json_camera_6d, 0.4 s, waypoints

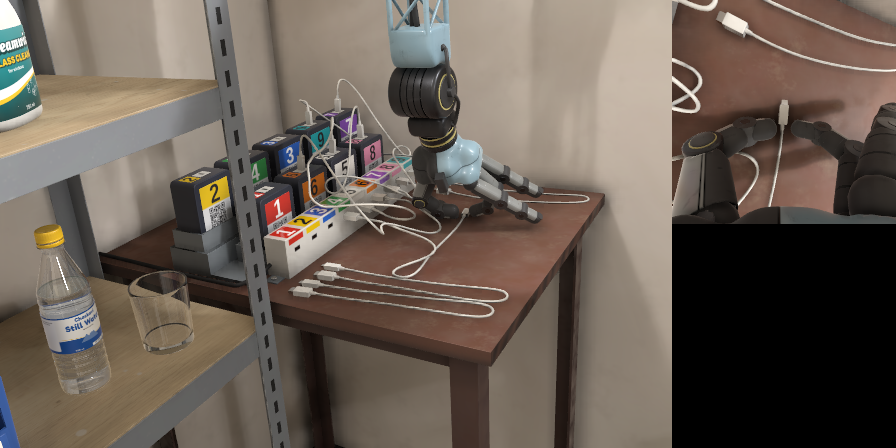R 229 -18 1263, 35 66 66, 91 -8 -41, 17, tips 0 -21 156, 30 123 159, 0 19 160, -30 123 158. Base. Camera 484, -9 -92 -37
{"arm": {"position": [0.229, -0.018, 1.263], "rotation": [0.220, -0.743, 0.632, 0.910, -0.077, -0.407], "gripper": 0.017, "thumb": [0.000, -0.021, 0.156], "index": [0.030, 0.123, 0.159], "middle": [0.000, 0.019, 0.160], "ring": [-0.030, 0.123, 0.158]}, "base": [0.000, 0.000, 0.000]}

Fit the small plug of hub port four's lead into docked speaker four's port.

{"arm": {"position": [0.229, -0.017, 1.262], "rotation": [0.218, -0.744, 0.631, 0.911, -0.076, -0.405], "gripper": 0.016, "thumb": [0.000, -0.020, 0.159], "index": [0.030, 0.126, 0.156], "middle": [0.000, 0.017, 0.160], "ring": [-0.030, 0.126, 0.156]}, "base": [0.000, 0.000, 0.000]}
